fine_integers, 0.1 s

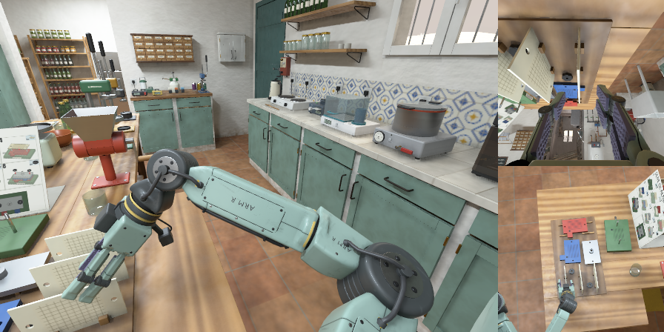R 633 -21 1019, 20 68 -71, -96 28 0, 52. Base. Camera 227 -58 1368, 70 -57 -43, -63 -77 0
63337,-2108,101869,-14698,19564,6023,5241,0,0,0

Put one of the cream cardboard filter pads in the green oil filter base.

63778,-2089,99972,-14663,19577,6068,2986,-1,-2,0
